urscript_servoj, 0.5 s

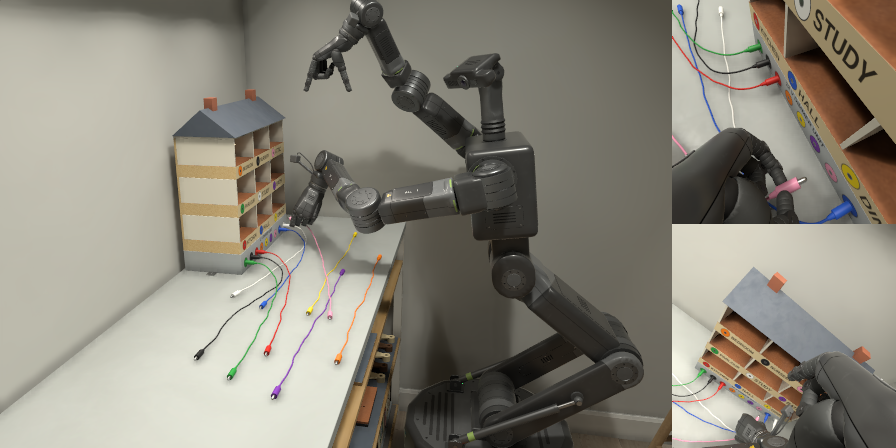R joints 137 -17 -47 34 53 -114 43, 498 82 497, -1 0 -100, 100 0 -1, 72, tips 15 -12 123, 15 106 124, 6 44 74, -10 40 66, -21 39 60. L joints 82 -2 -66 67 36 -102 152, 637 -44 67, 44 -43 -79, -13 -90 42, 0, tips 18 -36 105, 19 -56 107, 6 -45 63, -10 -43 56, -22 -42 51. Torso joints 199. Base. Camera 156 1629 602, 19 -94 -30, -98 -20 -1
servoj([2.3863, -0.2936, -0.8175, 0.5848, 0.9311, -1.9818, 0.7530]) # right
rq_move(64) # right
set_thumb([0.015, -0.012, 0.123]) # right
set_index([0.015, 0.106, 0.124]) # right
set_middle([0.006, 0.044, 0.074]) # right
set_ring([-0.010, 0.040, 0.066]) # right
set_little([-0.021, 0.039, 0.060]) # right
servoj([1.4329, -0.0325, -1.1487, 1.1609, 0.6321, -1.7730, 2.6583]) # left
rq_move(255) # left
set_thumb([0.018, -0.036, 0.105]) # left
set_index([0.019, -0.056, 0.107]) # left
set_middle([0.006, -0.045, 0.063]) # left
set_ring([-0.010, -0.043, 0.056]) # left
set_little([-0.022, -0.042, 0.051]) # left
set_torso([0.199])
set_base([0.000, 0.000, 0.0000])

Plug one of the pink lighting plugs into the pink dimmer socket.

servoj([2.3817, -0.2913, -0.8174, 0.5929, 0.9313, -1.9835, 0.7570]) # right
set_middle([0.006, 0.044, 0.075]) # right
servoj([1.4786, -0.1250, -1.3274, 0.8487, 0.7787, -1.5596, 2.7817]) # left
set_thumb([0.021, -0.060, 0.089]) # left
set_index([0.025, -0.032, 0.087]) # left
set_ring([-0.011, -0.042, 0.056]) # left
set_little([-0.021, -0.042, 0.051]) # left
set_base([0.000, 0.000, -0.0002])
